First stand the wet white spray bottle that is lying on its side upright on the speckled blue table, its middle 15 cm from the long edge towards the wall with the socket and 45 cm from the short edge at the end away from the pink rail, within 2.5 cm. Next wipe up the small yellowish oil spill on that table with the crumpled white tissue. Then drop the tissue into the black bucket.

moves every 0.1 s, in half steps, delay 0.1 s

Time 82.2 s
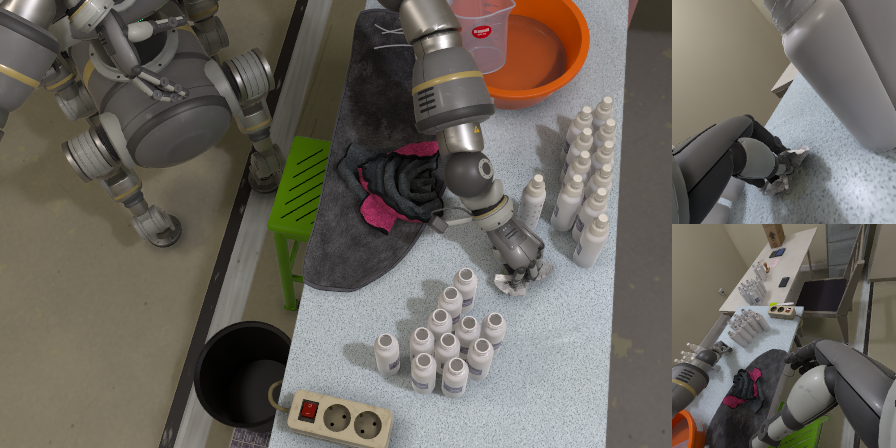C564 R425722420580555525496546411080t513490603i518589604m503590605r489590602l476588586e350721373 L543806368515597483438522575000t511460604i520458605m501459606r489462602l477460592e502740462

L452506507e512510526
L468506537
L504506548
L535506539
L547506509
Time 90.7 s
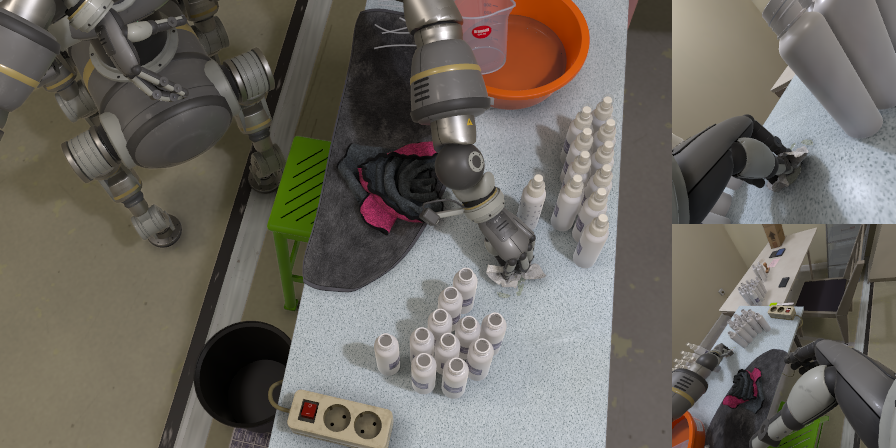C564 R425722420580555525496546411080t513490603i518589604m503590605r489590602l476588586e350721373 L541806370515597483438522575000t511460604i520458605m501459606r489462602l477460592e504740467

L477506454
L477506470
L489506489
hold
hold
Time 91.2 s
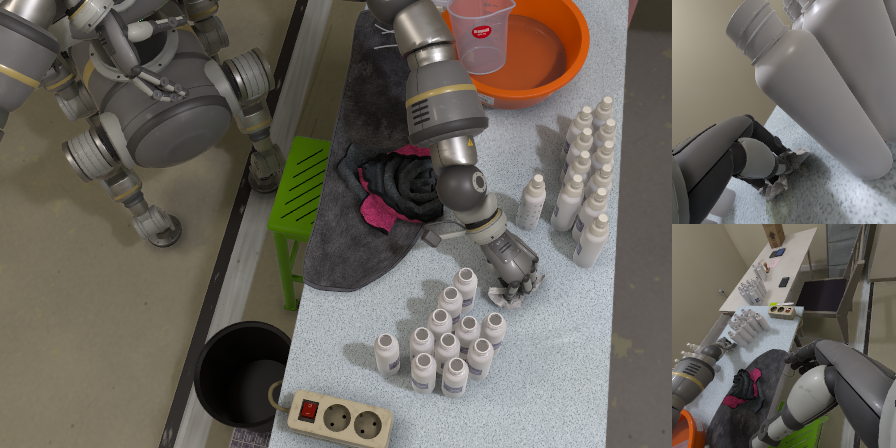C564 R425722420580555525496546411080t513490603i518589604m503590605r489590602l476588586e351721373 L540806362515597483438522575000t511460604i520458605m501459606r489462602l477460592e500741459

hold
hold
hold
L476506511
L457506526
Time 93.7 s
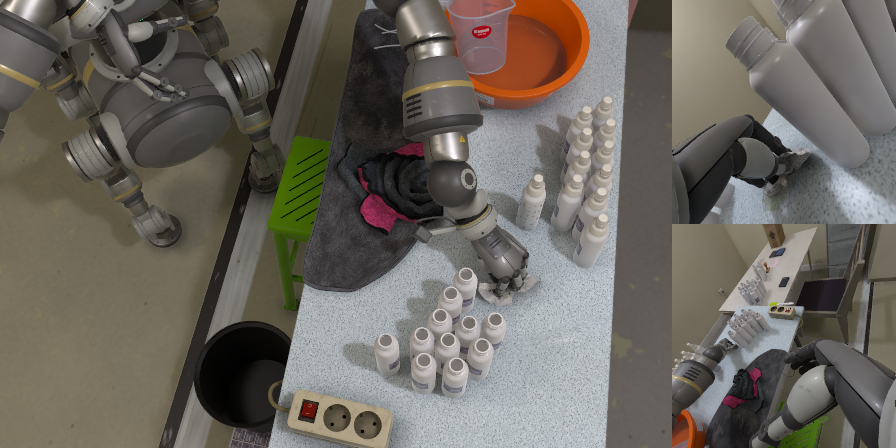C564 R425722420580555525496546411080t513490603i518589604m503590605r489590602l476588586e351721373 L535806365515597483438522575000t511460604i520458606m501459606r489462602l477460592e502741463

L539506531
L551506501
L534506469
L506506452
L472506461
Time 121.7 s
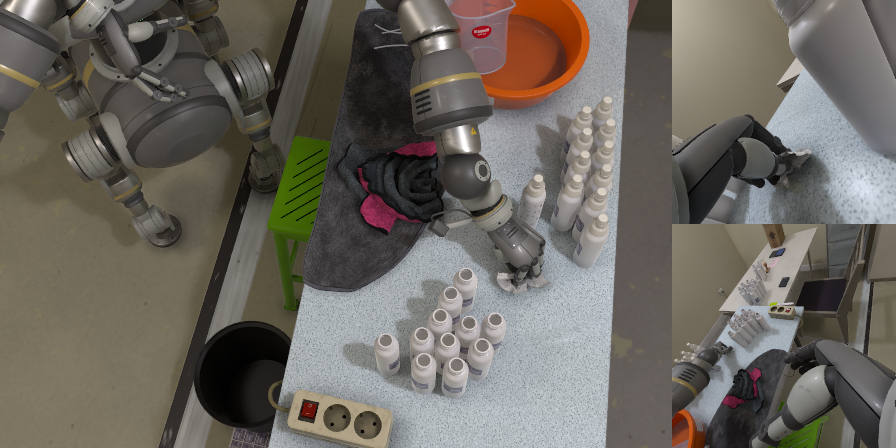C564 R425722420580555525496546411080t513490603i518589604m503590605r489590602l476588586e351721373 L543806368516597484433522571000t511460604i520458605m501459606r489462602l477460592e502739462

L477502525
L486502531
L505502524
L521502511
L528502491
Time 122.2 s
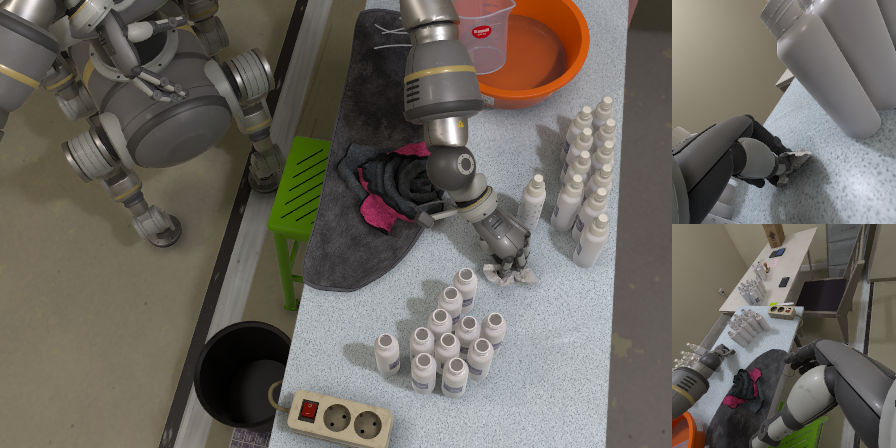C564 R425722420580555525496546411080t513490603i518589604m503590605r489590602l476588586e350721373 L539806373516597484433522571000t511460604i520458605m501459606r489462602l477460592e504737468

L527502476
L512502470
L498502474
L494502482
hold
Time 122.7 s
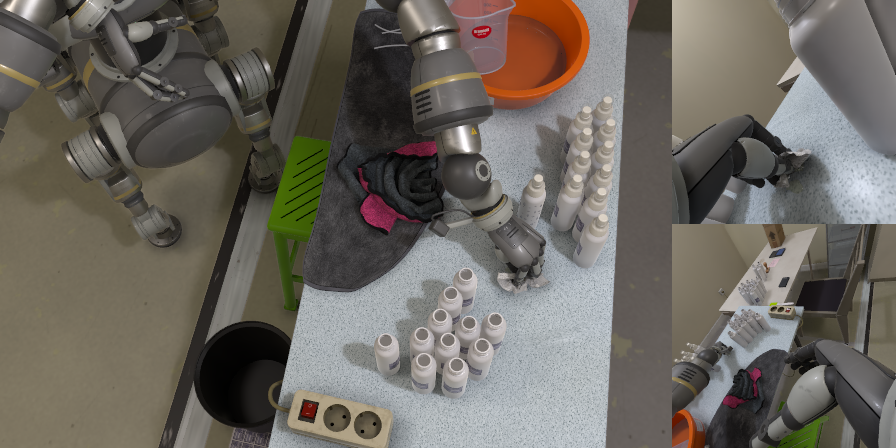C564 R425722420580555525496546411080t513490603i518589604m503590605r489590602l476588586e351721373 L544806369516598484433522571000t511460604i520458605m501459606r489462602l477460592e502738462

hold
hold
L485502507
L471502515
L475502527
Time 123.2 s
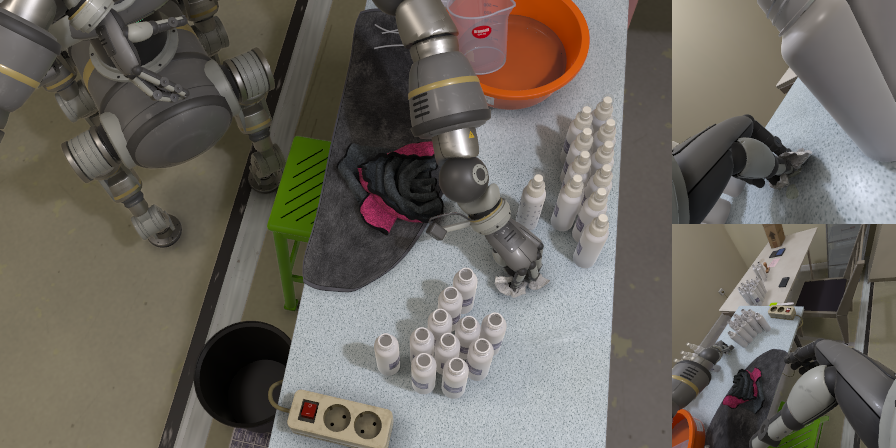C564 R425722420580555525496546411080t513490603i518589604m503590605r489590602l476588586e351721373 L542806367516597484433522571000t511460604i520458605m501459606r489462602l477460592e501738462

L488502530
L505502524
L521502511
L530502492
L527502476
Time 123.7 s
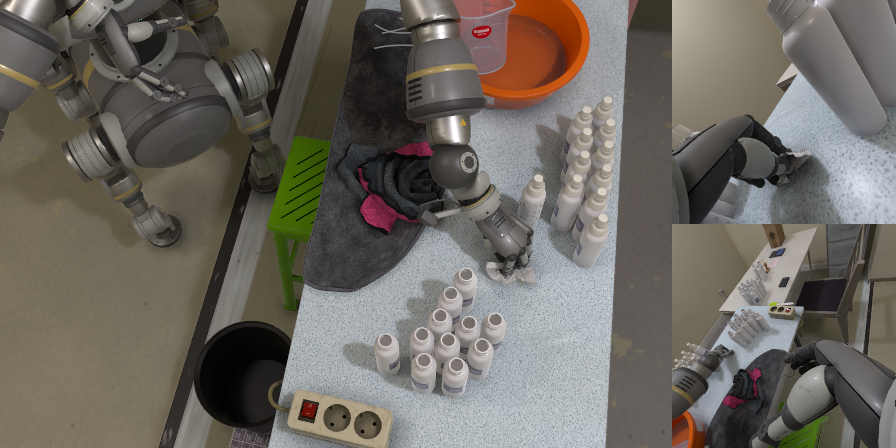C564 R425722420580555525496546411080t513490603i518589604m503590605r489590602l476588586e350721373 L540806373516597484433522571000t511460604i520458605m501459606r489462602l477460592e504736468

L512502470
L495502474
L479502489
L471502505
L474502522
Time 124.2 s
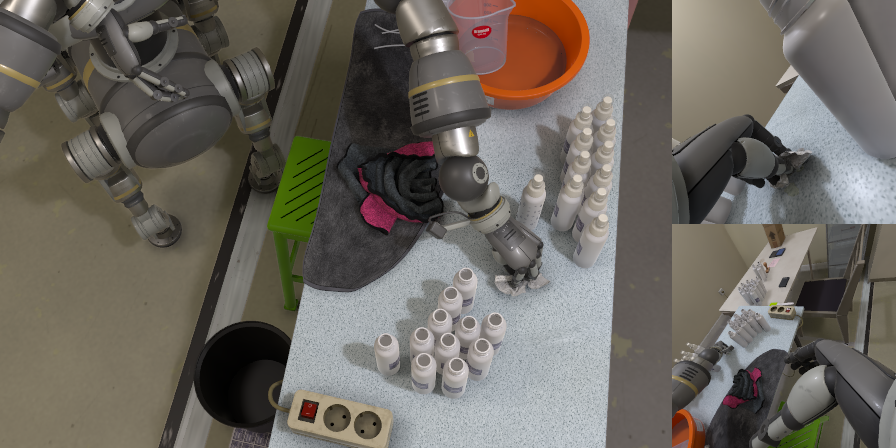C564 R425722420580555525496546411080t513490603i518589604m503590605r489590602l476588586e351721373 L542806368516597484433522571000t511460604i520458605m501459606r489462602l477460592e501738462

L486502531
L504502525
L520502513
L528502494
L529502478
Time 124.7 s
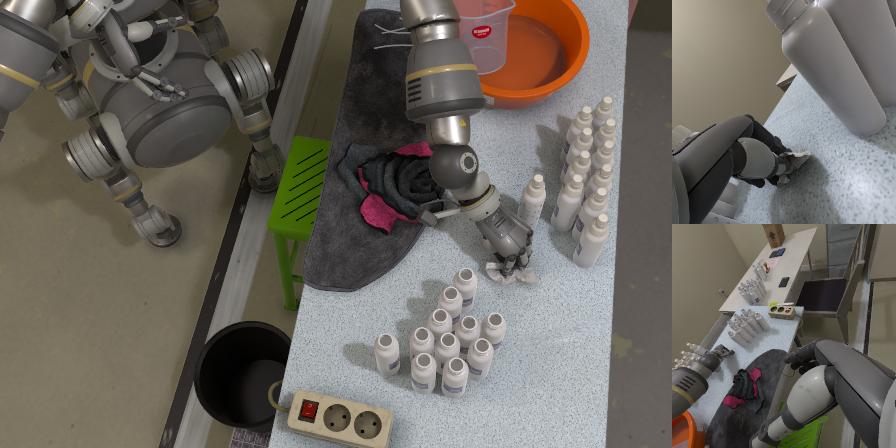C564 R425722420580555525496546411080t513490603i518589604m503590605r489590602l476588586e350721373 L540806373516597484433522571000t511460604i520458605m502459606r489462602l477460592e504736468

L514502469
L496502472
L480502487
L471502505
L474502522
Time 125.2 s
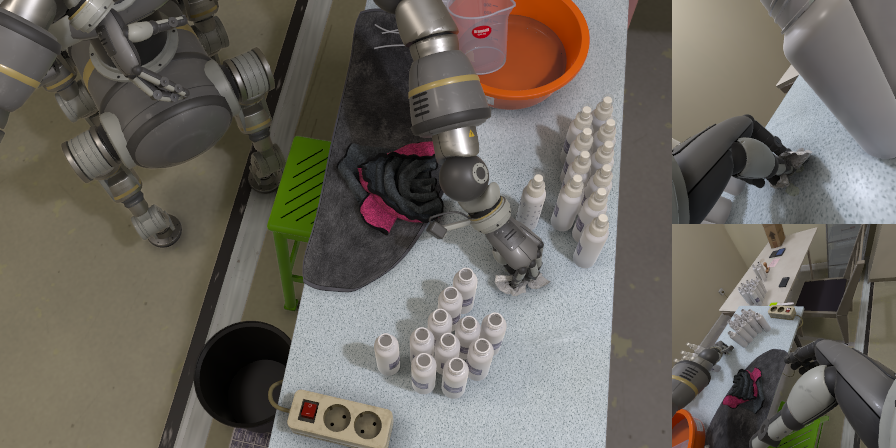C564 R425722420580555525496546411080t513490603i518589604m503590605r489590602l476588586e351721373 L542806368516597484433522571000t511460604i520458605m501459606r489462602l477460592e501737462

L484502532
L502502526
L520502513
L528502494
L527502476
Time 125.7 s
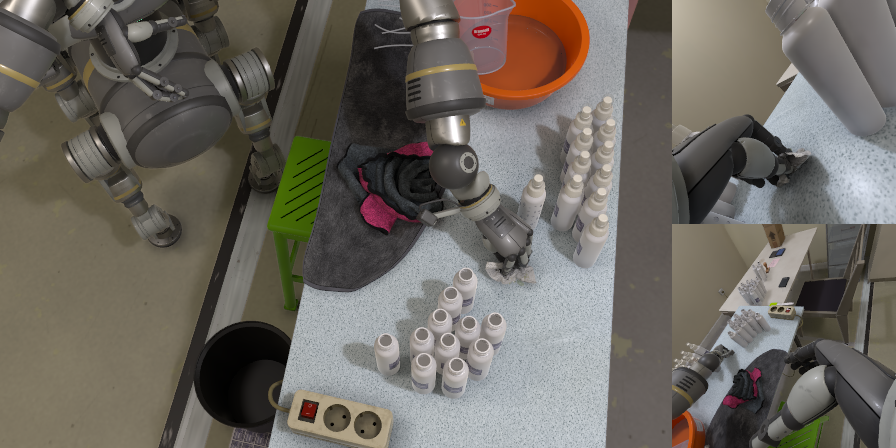C564 R425722420580555525496546411080t513490603i518589604m503590605r489590602l476588586e350721373 L540806373516597484433522571000t511460604i520458605m502459606r489462602l477460592e504736467

L514502469
L496502472e493520480
L481502489e504520505
L475502507
L473502521
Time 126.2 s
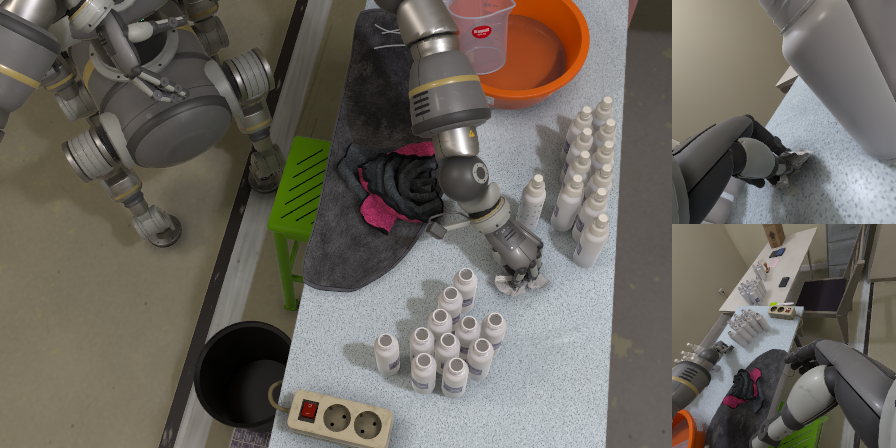C564 R425722420580555525496546411080t513490603i518589604m503590605r489590602l476588586e351721373 L542806368516597484433522571000t511460604i520458605m501459606r489462602l477460592e502739463

L482502529
L502502526
L519502515
L526502495
L528500481
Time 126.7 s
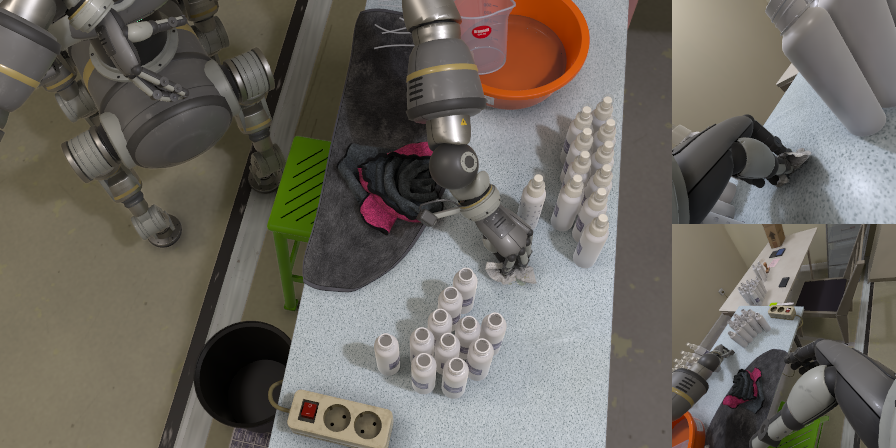C564 R425722420580555525496546411080t513490603i518589604m503590605r489590602l476588586e350721373 L539806373516597484433522571000t511460604i520458605m501459606r489462602l477460592e505738469

L518490481
L509478488
L511466481
L516466468
L518472464
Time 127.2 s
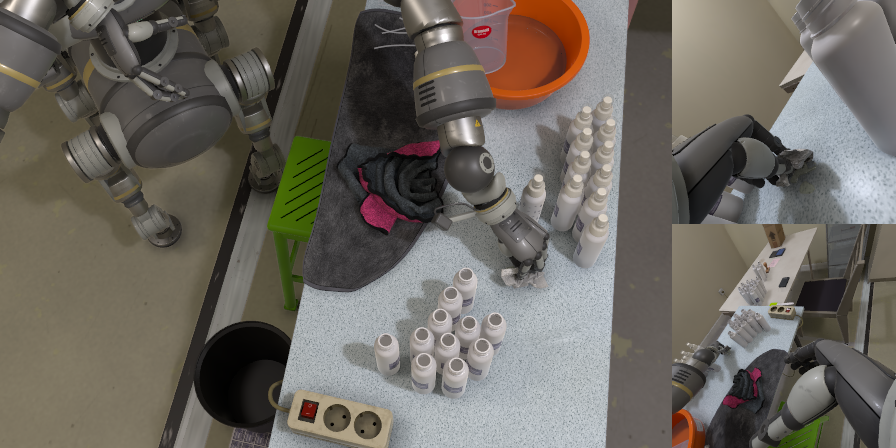C564 R425722420580555525496546411080t513490603i518589604m503590605r489590602l476588586e351721373 L545802369516597484433522571000t511460604i520458605m501459606r489462602l477460592e502738464

L515480471
L509488483
hold
hold
hold
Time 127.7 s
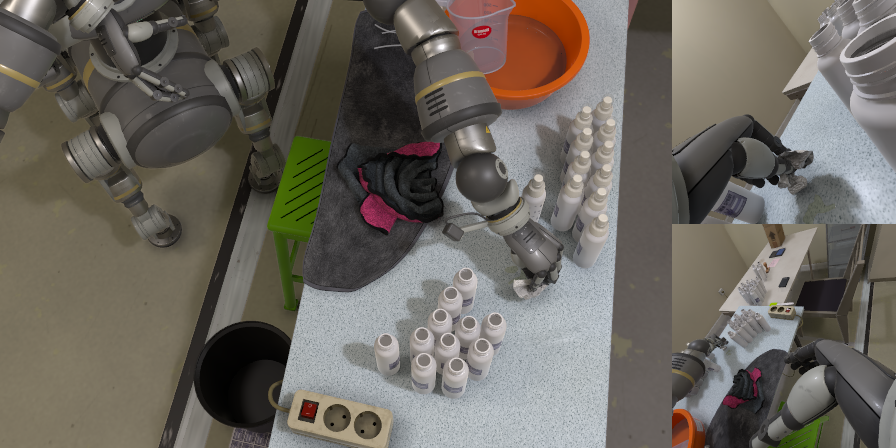C564 R425722420580555525496546411080t513490603i518589604m503590605r489590602l476588586e351721373 L548797362516598484433522571000t511460604i520458605m501459606r489462602l477460592e499739457

hold
hold
hold
hold
hold
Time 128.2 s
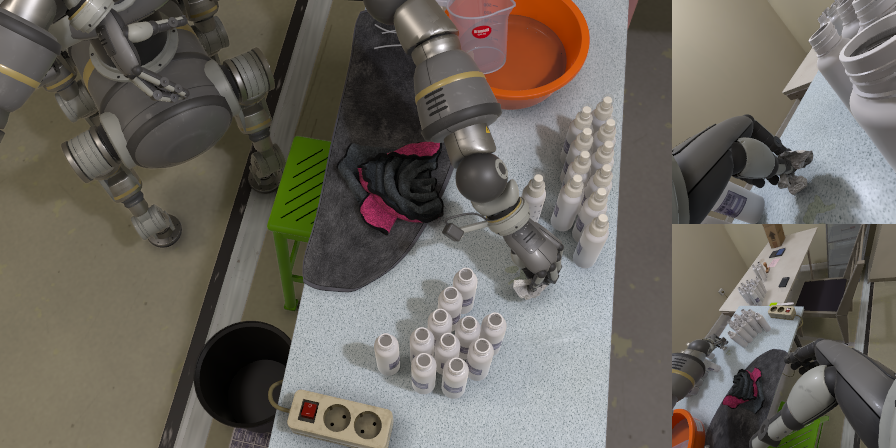C564 R425722420580555525496546411080t513490603i518589604m503590605r489590602l476588586e351721373 L548797363516597484433522571000t511460604i520458605m501459606r489462602l477460592e499738457

hold
L497506510500496500500
L493514520500490500500
L489518529500486500500
L488520530500486500500
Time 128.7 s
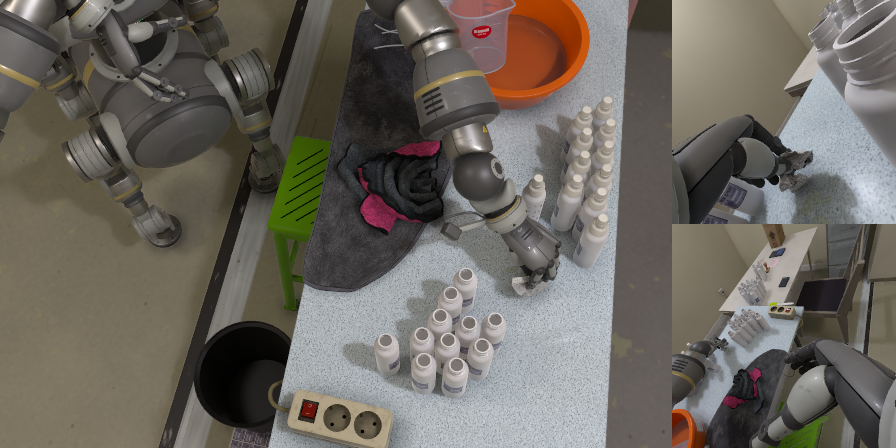C564 R425722420580555525496546411080t513490603i518589604m503590605r489590602l476588586e351721373 L548798365516597485431522569000t511460604i520458605m501459606r489462602l477460592e500738459

L486520528500486500500
L484520525500488500500
L481518522500490500500
L482516519500490500500
L485514517500492500500
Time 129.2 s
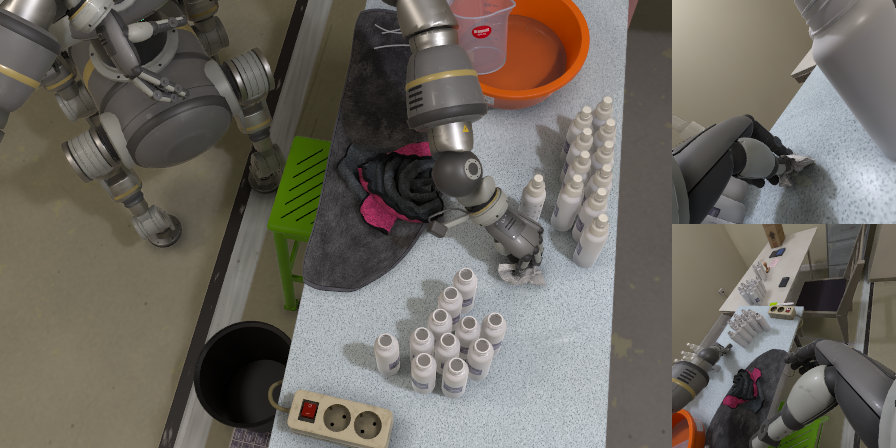C564 R425722420580555525496546411080t513490603i518589604m503590605r489590602l476588586e351721373 L544804372518597487423523560000t511460604i520458605m502459606r489462602l477460592e502736464

L490512513500494500500
L508506507501496502500
L524502499
L535504486
L532502473
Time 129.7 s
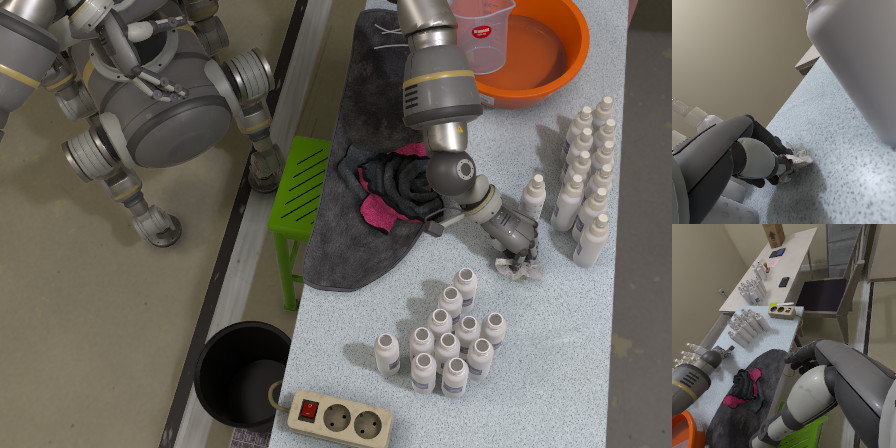C564 R425722420580555525496546411080t513490603i518589604m503590605r489590602l476588586e351721373 L543806375518598488420522556000t511460604i520458606m502459606r489462602l477460592e503737465

L515502471
L494502479e493516485
L475502497e506510511
L465502514e514498525
L468502524
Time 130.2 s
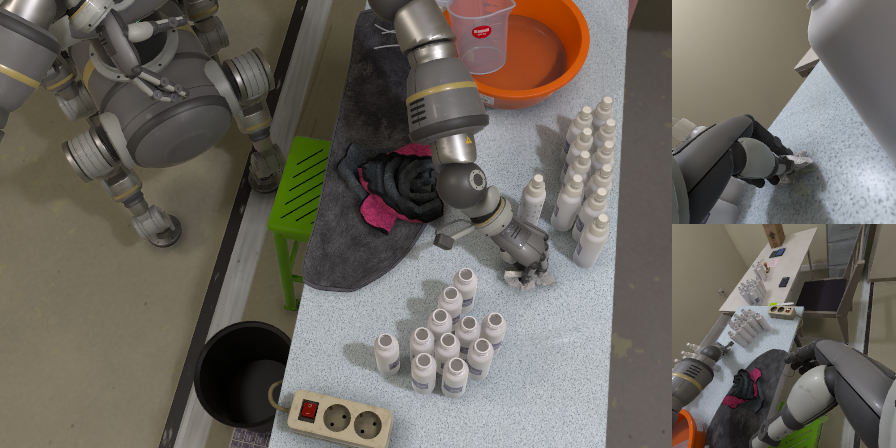C564 R425722420580555525496546411080t513490603i518589604m503590605r489590602l476588586e351721373 L546806370518598488420522556000t511460604i520458606m502459606r489462602l477460592e501740461

L482502529
L506502521
L525502506
L536502488
L533502474
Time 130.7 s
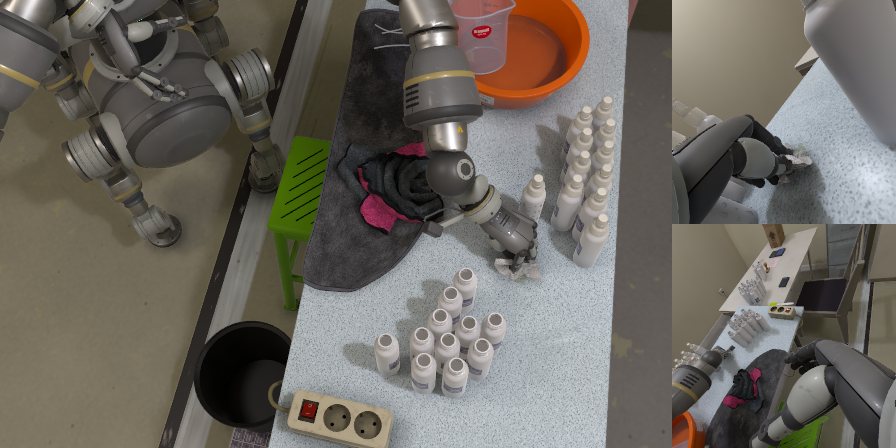C564 R425722420580555525496546411080t513490603i518589604m503590605r489590602l476588586e350721373 L543806375518598488420522556000t511460604i520458605m502459606r489462602l477460592e503739466

L515502471
L496502478
L476502495
L463502511
L468502524
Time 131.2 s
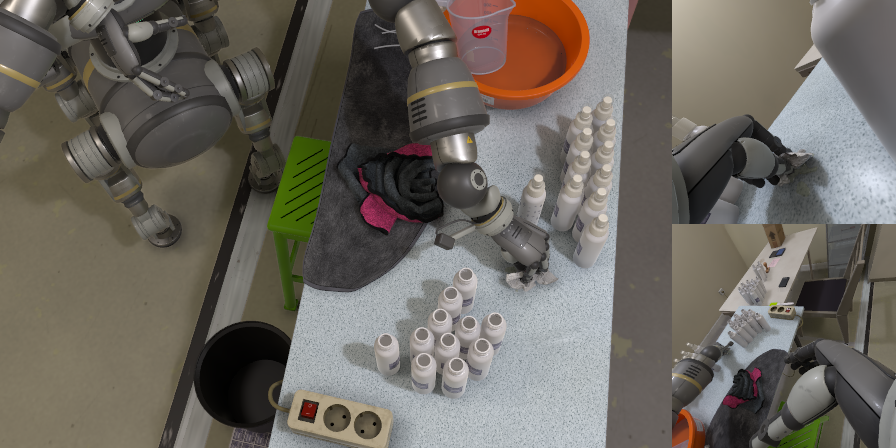C564 R425722420580555525496546411080t513490603i518589604m503590605r489590602l476588586e351721373 L547806370518598488420522556000t511460604i520458606m502459606r489462602l477460592e501740461

L482502529
L504502522
L525502506
L536502488
L533502474
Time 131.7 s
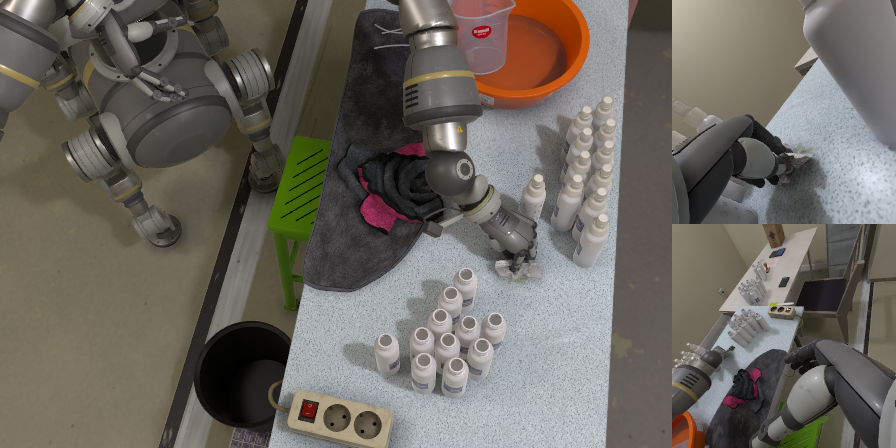C564 R425722420580555525496546411080t513490603i518589604m503590605r489590602l476588586e350721373 L544806375518598488420522556000t511460604i520458606m502459606r489462602l477460592e503739466

L516502472
L497502477
L477502493
L463502511
L467502526
